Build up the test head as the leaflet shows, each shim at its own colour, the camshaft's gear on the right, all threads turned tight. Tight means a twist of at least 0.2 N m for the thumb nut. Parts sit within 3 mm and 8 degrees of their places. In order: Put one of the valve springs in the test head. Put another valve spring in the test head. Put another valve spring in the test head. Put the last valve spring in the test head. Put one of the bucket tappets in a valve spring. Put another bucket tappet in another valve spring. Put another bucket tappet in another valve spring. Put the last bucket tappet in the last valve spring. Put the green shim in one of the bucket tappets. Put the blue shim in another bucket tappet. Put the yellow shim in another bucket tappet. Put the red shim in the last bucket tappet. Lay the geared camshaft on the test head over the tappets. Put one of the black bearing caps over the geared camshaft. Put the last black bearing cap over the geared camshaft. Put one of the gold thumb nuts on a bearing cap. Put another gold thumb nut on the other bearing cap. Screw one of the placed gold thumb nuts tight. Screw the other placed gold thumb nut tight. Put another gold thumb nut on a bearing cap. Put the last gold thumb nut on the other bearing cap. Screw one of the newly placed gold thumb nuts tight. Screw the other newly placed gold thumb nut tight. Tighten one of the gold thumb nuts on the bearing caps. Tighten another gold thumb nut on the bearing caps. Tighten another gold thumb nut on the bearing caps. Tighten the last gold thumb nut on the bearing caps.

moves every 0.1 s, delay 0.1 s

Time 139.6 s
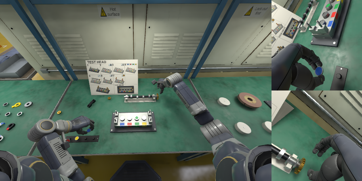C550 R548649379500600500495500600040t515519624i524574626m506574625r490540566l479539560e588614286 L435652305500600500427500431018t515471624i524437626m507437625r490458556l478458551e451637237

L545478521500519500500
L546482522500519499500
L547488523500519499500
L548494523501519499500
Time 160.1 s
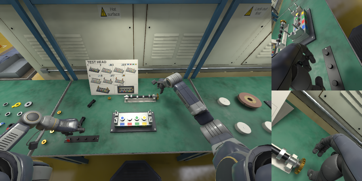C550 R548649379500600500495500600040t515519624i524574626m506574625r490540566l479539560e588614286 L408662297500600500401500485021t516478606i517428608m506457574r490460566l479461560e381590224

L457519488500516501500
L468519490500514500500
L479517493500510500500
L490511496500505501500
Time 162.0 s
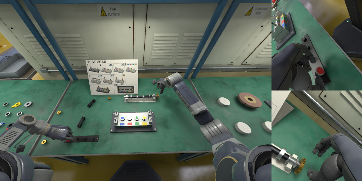C550 R548649379500600500495500600040t515519624i524574626m506574625r490540566l479539560e588614286 L394674293500600500400500503021t516478606i517428608m506457574r490460566l479461560e381592230

L501509499
L501509499
L501507499
hold
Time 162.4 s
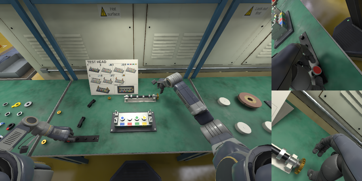C550 R548649379500600500495500600040t515519624i524574626m506574625r490540566l479539560e588614286 L394678293500600500400500503021t516478606i517428608m506457574r490460566l479461560e382595231

hold
hold
Lt501495500i501505500
hold
Li501505500
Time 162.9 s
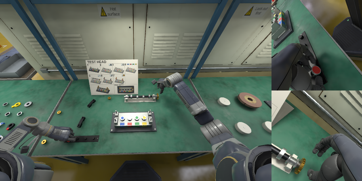C550 R548649379500600500495500600040t515519624i524574626m506574625r490540566l479539560e588614286 L394678293500600500400500503017t517476606i517431608m506457574r490460566l479461560e382595231

Li500505500
Lt500499500i500505500
Lt500498500i500505500
Lt500499500i500501500
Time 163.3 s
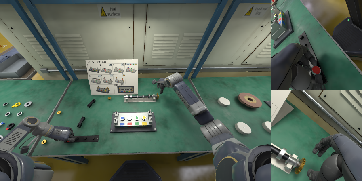C550 R548649379500600500495500600040t515519624i524574626m506574625r490540566l479539560e588614286 L394678293500600500400500503011t517473606i518436608m506457574r490460566l479461560e382595231

Lt500499499i500502499m500500499r500500499l500500499
L500497500t500498499i500503498m500500497r500500497l500500497
L501495500t500497499i501505498m500500497l501500497
L501494501m500500497r500500497
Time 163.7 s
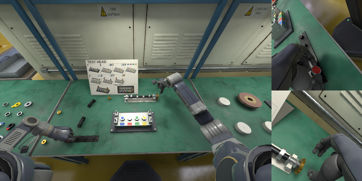C550 R548649379500600500495500600040t515519624i524574626m506574625r490540566l479539560e588614286 L394678293500600500400500503010t517472606i518437608m506457572r490460564l479461557e382595231

L501495502t500497499m500500497r500500497l501499498
L501497503m500500497l500500498
L501498503t500499500i501503499m500500497r500499497l500499498
L501499503m500499498
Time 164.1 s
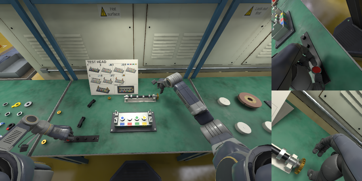C550 R548649379500600500495500600040t515519624i524574626m506574625r490540566l479539560e588614286 L394676295500600500400500503009t518471606i518437608m506457568r490460561l479460555e382594232

L501500504m500499500r500499499
L501501503i500504498
L500501501
L500502499
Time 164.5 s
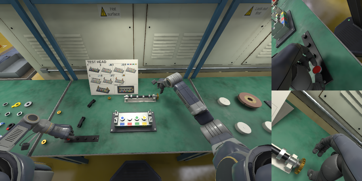C550 R548649379500600500495500600040t515519624i524574626m506574625r490540566l479539560e588614286 L394677296500600500400500503010t518471607i518437608m506456568r490459560l479460554e382595233

hold
L500498499
L500495499
L501492499
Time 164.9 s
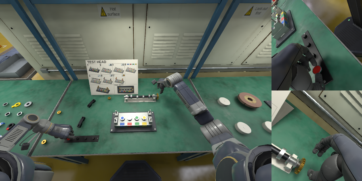C550 R548649379500600500495500600040t515519624i524574626m506574625r490540566l479539560e588614286 L394676296500600500400500503010t518471607i518437608m506456568r490459560l479460554e382595233

L502489499e497492499
L505486500500498501500
L510484502500496500500
L521481506500494500500
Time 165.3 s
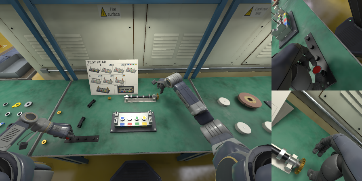C550 R548649379500600500495500600040t515519624i524574626m506574625r490540566l479539560e588614286 L396671297500600500400500500010t518471607i518437608m506456568r490459560l479460554e381592231

L532479509500491500500
L541479511500489500500e499496494
L545479512500488500500e499496498
L546480513500488500500e499498501
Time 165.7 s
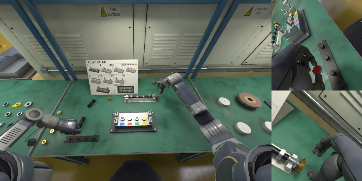C550 R548649379500600500495500600040t515519624i524574626m506574625r490540566l479539560e588614286 L410663301499600499401499487010t518471607i518437608m506456568r490459560l479460554e381591229

L546482514501488499500e499500505
L547483513501488499500
L547483513500488500500
L548485513500488500500
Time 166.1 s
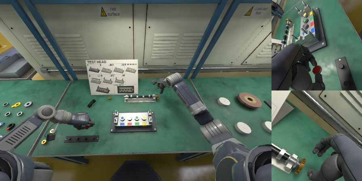C550 R548649379500600500495500600040t515519624i524574626m506574625r490540566l479539560e588614286 L432655308500600500405499467010t518471607i518437608m506456568r490459560l479460554e380590232

L548486514500487500500e498499525
L548487513500487499500e500500531
L548489513501488499500
L549491514501488500500
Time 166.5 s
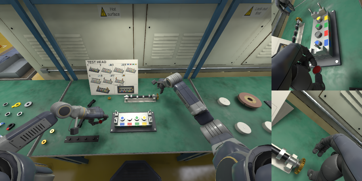C550 R548649379500600500495500600040t515519624i524574626m506574625r490540566l479539560e588614286 L453649315500600500413500451010t518471607i518437608m506456568r490459560l479460554e380590245

L549493514500487500500
L549496514500487499500
L548499514500487499500
L547506513500488500500
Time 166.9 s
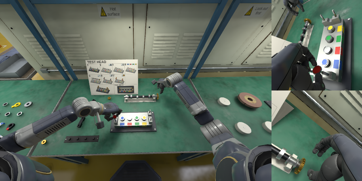C550 R548649379500600500495500600040t515519624i524574626m506574625r490540566l479539560e588614286 L474648322500600499423500436010t518471607i518437608m506456568r490459560l479460554e388599263

L543512512501488500500t499500499r500500501l500500501
L534519509501489500500
L524524506501491500500t499499499i501504498r499500500
L513525503501493500500t499497499i501505498m500500499r499499499l500500499
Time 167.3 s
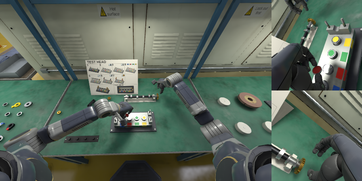C550 R548649379500600500495500600040t515519624i524574626m506574625r490540566l479539560e588614285 L489655326500600500434500425010t517471606i518437608m506456568r490459561l479460555e401611272

L505521501500494500500r500499498
L502512500t499498499
L500504499t500499500i501504498
Lr500500501
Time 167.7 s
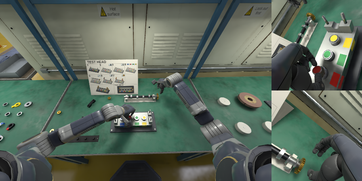C550 R548649379500600500495500600040t515519624i524574626m506574625r490540566l479539560e588614286 L491662327500600499438499421009t517471606i518437609m506456567r490458559l478460554e405614270

Lm500500501
Lt499499499l501500501
hold
hold
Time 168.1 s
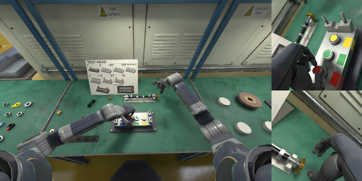C550 R548649379500600500495500600040t515519624i524574626m506574625r490540566l479539560e588614286 L491662327500600500438500421009t517471606i518437609m506456568r490458560l479460555e404614270

hold
L499499499
hold
hold
L500500499
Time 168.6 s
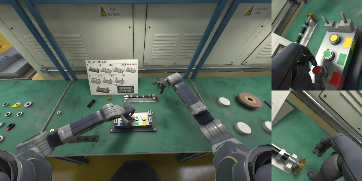C550 R548649379500600500495500600040t515519624i524574626m506574625r490540566l479539560e588614286 L490661327500600499438500421009t517471606i518437609m506456568r490458560l479460555e404614270

L500501499
L499503500e499498501
L499504500e499498501
L499505499
L500505499
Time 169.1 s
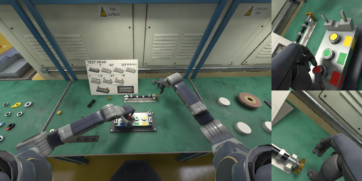C550 R548649379500600500495500600040t515519624i524574626m506574625r490540566l479539560e588614285 L490663327500600500438500421009t517471606i518437609m506456568r490458560l479460555e404614270

L500505499
L500504499
L500503499
hold
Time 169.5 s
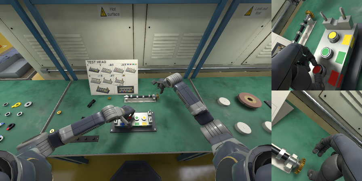C550 R548649379500600500495500600040t515519624i524574626m506574625r490540566l479539560e588614285 L490665327500600500438500421009t517471606i518437608m506456568r490458560l479460555e404615270

L500500499500500500500
hold
L499500499
hold
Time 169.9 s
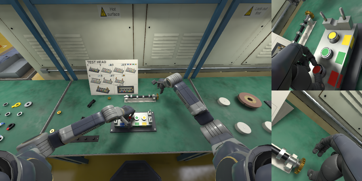C550 R548649379500600500495500600040t515519624i524574626m506574625r490540566l479539560e588614286 L490665327500600500438500421009t517471606i518437608m506456568r490458560l479460555e404615269

hold
hold
hold
Lt500499500i500502499
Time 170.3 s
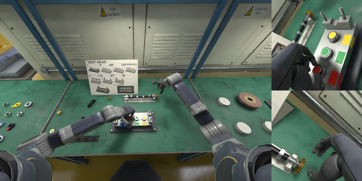C550 R548649379500600500495500600040t515519624i524574626m506574625r490540566l479539560e588614286 L490665327500600500438500421009t517471606i518437608m506456568r490458560l479460555e404615269

Lt500501500i500499500
Lt500502500i500498500
Lt500503501i500497500
Lt499504500i499496500
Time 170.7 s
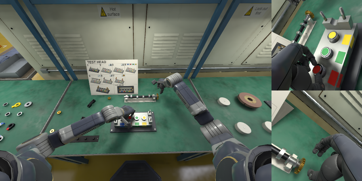C550 R548649379500600500495500600040t515519624i524574626m506574625r490540566l479539560e588614286 L490665327500600500438500421012t517473607i518435608m506456568r490458560l479460555e404615269

Lt499506501i499492500m500500502r500501502l500500501
Lt500506501i499494500m500501504r500502503l500501502
Lt500502500i499497500m500501505r500502503l500502503
Lt500500499r500501503
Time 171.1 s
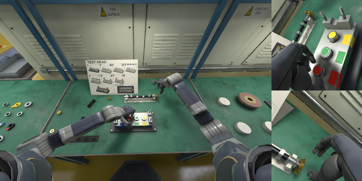C550 R548649379500600500495500600040t515519624i524574626m506574625r490540566l479539560e588614285 L490665327500600500438500421021t517479607i517428608m506457572r490460563l479461557e404615269

Lm500500502l500500502
Lr500500502
Lm500500501
Ll500500501
hold
L500493499
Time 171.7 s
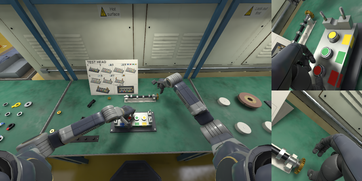C550 R548649379500600500495500600040t515519624i524574626m506574625r490540566l479539560e588614285 L490665327500600500438500421021t516478606i517428608m506457574r490460566l478461559e404615269

L500483499
L500473499501500501500
L500464498
L500465498
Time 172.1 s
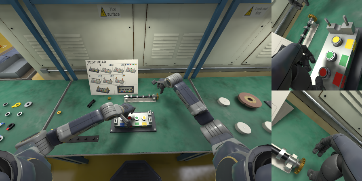C550 R548649379500600500495500600040t515519624i524574626m506574625r490540566l479539560e588614285 L490654327499600501438500421021t516478606i517428608m506457574r490460566l478461559e403612272

L500472499
L501483499
L500493499
hold
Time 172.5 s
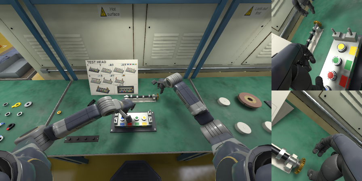C550 R548649379500600500495500600040t515519624i524574626m506574625r490540566l479539560e588614285 L490646327499600500438500421021t516478606i517428608m506457574r490460566l478461559e403610275

hold
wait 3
Lt501502505i500496507m500500506
Lt501511514i501485515m499497523
Lt502524517i504474516m499468545
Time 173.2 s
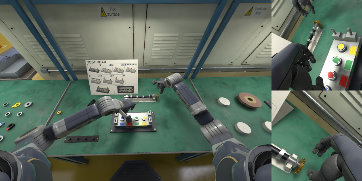C550 R548649379500600500495500600040t515519624i524574626m506574625r490540566l479539560e588614285 L490646327499600500438500421027t517482613i516421617m506457583r490460566l478461559e403610275

L500499499t501529510i505474508m500442542
Lt498522502i506487501m501450523
Lt497511499i504494499m501470504
Lm501486500
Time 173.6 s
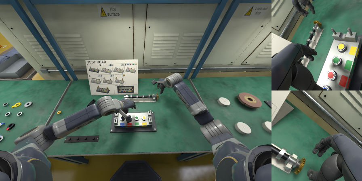C550 R548649379500600500495500600040t515519624i524574626m506574625r490540566l479539560e588614285 L490646327499600500438500421095t517510623i522397625m506404625r490460566l478461559e403610275

hold
hold
R501505499499502506500t500495500i500505499m500505500 L502503509500495500500t500495501i500507501m500506500e505499507
R502511499498505513500t500487500i500514499m500514500 L504506522500490500500t500489501i500514501m500512500
